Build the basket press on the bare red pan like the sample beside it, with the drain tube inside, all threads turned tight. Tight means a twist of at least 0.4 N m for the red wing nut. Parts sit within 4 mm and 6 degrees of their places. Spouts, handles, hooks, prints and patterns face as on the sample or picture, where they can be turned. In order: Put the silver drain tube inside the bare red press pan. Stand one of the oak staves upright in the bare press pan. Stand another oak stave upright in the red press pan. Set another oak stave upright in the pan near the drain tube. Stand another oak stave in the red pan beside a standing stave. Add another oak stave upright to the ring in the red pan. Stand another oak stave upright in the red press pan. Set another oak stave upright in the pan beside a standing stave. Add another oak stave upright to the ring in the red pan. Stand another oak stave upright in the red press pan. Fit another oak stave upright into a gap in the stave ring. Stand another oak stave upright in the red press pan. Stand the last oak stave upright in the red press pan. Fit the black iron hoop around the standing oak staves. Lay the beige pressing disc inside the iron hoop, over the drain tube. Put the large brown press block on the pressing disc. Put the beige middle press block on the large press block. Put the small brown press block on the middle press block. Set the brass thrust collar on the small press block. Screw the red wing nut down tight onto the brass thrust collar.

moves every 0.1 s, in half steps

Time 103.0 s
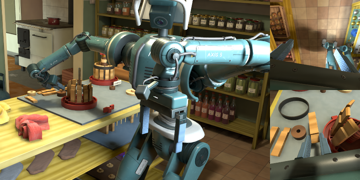C517 R408639700553560560584472453023e442569682 L520589436500600499439500579110e589537466

R516400481435460455500e533428519
R519408477432456454500e534438515
R516420472429450458500e524432503
R508432469428446462500e511422486
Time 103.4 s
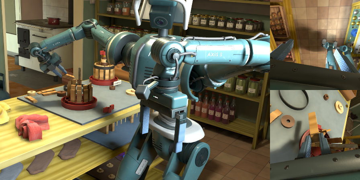C517 R411618695556569545575434508023e449553685 L520589436500600499439501579110e589537466

R495448464428444463500e497432473
R483462460425442467500e484448466
R475480459424440473500e478462465
R477500461423438477500e478474467
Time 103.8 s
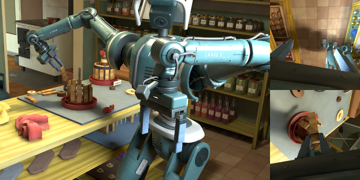C517 R408609686558577527540444572023e446541678 L520589436500600499439501579110e589537466

R496522471424436481500e492492488
R516540481427438486500e511510514
R538548493441448490500e525512527
R547548501458462496500
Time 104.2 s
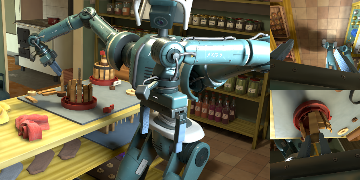C517 R411617682558581511496489599023e448541679 L520589436500600499439500579110e589537466

R534536503476480497500
R518522501492492498500
hold
R502502500
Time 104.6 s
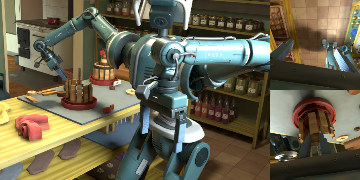C517 R416622682558581508486500599023e450541681 L520589436500600499439500579110e589537466

hold
hold
hold
R498504500498500500500
R498508500
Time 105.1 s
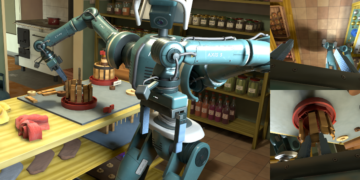C517 R416623682558581508486501599023e450541681 L520589436500600500439500579110e589537466

R500514500
R500518500
R500522500
R500526500500500502500
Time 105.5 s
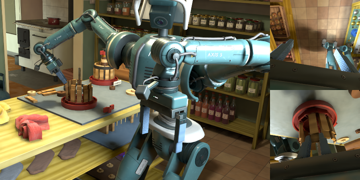C517 R416627682558581508486501599023e449544681 L520589436500600499439500579110e589537466

R500520500
R500510500
hold
R498502500
hold
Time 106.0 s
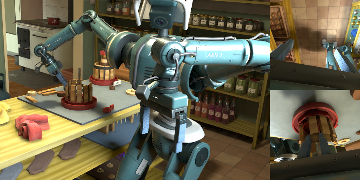C517 R416629682557582508486501599023e448545681 L520589436500600499439500579110e589537466

hold
R500502500500500500510
R500502500500500500506
hold
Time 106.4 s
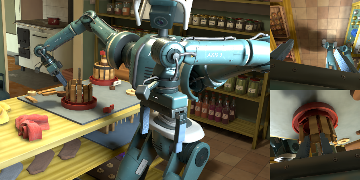C517 R416629682558581508486501599031e448545681 L520589436500600499439500579110e589537466

hold
R496496499
R490490498
R481480504495498505500
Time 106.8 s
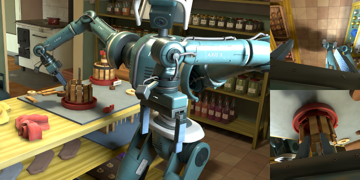C517 R415628682557581508486501599029e448545681 L520589436500600499439500579110e589537466

R466472516489492512500
R456476538483486523504
R452492566475478536500
R456510589471474543500
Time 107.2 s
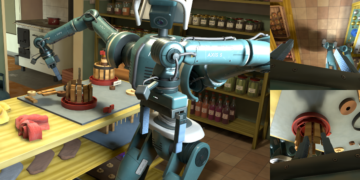C517 R406624690542591501474511596033e452543683 L520589436500600500439500579110e589537466

R463528605475472546500
R471546608479470547500
R475558607481470545500
R479564596485472544500
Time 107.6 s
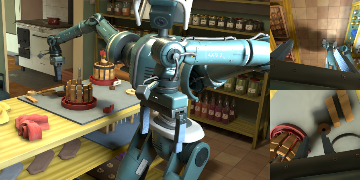C517 R400633714509599489450514585033e457550689 L520589436500600500439500579110e589537466

R480570580488474542500
R482568560491478537500
R484558540497484528500
R488544522499488518500
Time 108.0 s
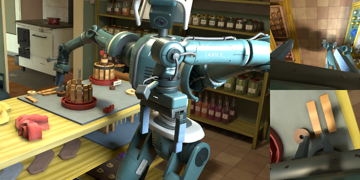C517 R396648728483597481434504575033e455565690 L520589436500600500439500579110e589537466

R494526509500494508500
R498512502
hold
R502502500500500500500
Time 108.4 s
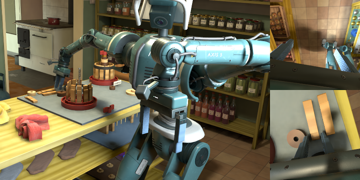C517 R395651729480596480432501574033e453568689 L520589436500600500439500579110e589537466

R502502500
hold
hold
R500510498
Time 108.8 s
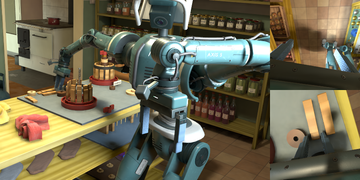C517 R395652729480596480432501574033e453568689 L520589436500600499439500579110e589537466

R500520498
R500524500
R500530498
R496522497e483508491
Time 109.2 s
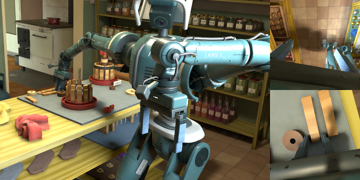C517 R395657728480596480432501574033e450571688 L520589436500600499439501579110e589537466

R500504502e491500496
R502500502e494498497
hold
hold
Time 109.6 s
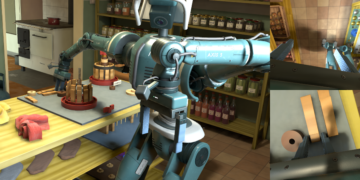C517 R395657728479596480432501574033e449571687 L520589436500600500439500579110e589537466

R500500500500500500467
hold
hold
hold
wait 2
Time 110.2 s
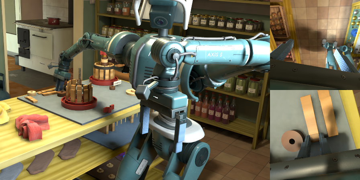C517 R395657728479596480432501574023e449571687 L520589436500600499439500579110e589537466

R500492500500498500509
R502480500502496500500
R507464503510482502500
R513448505518466503500
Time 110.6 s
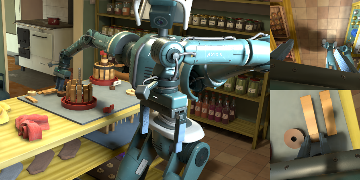C517 R396653729480596482428498569023e453567689 L520589436500600499439500579110e589537466

R532442504526444503509
R548444503535426501500
R554456504537416497500
R554476506538412493500
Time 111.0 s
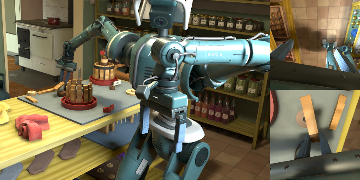C517 R405641730485599498403486521024e466550692 L520589436500600499439500579110e589537466

R542498504537414489500
R525510497534422484500
R515516485523442486500e499486494
R512514478512466490500
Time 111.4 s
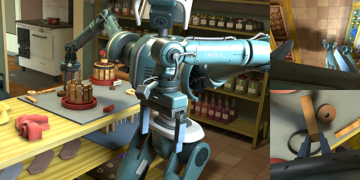C517 R412642729491598516407497462024e469543691 L520589436500600499439500579110e589538466

R516496472503486494500
R517474467496496497500
R520458459491500496500
R524454452487502493509
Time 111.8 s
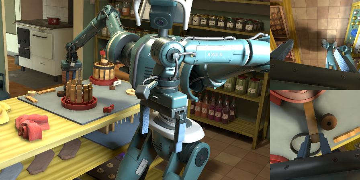C517 R415637722492599515410500456024e473536689 L520589436500600499439501579110e589538466

R523460454489502494500
R522468459491500494500
R516476471493500497500
R505480483
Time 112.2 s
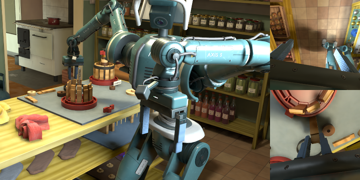C517 R420630713496600508410500456024e478530687 L520589436500600499439500579110e589538466

R490476490498508498500
R471468492501518496500e485496495
R440468486505538493500e449502488
R416474473508558491500
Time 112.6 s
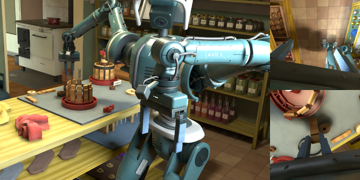C517 R413623711501600510404504471024e473529685 L520589436500600499439500579110e589537466

R418484449512572490500
R437488429516578491500
R473486407517576495500
R509484392519574498500
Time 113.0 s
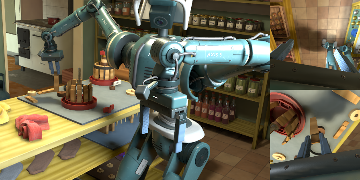C517 R400620696516597517404511527024e455528676 L520589436500600499439501579110e589537466

R543486392521568498500
R568494403519564498500
R579508430516556499500e508460461
R575520460515546499500e514482491
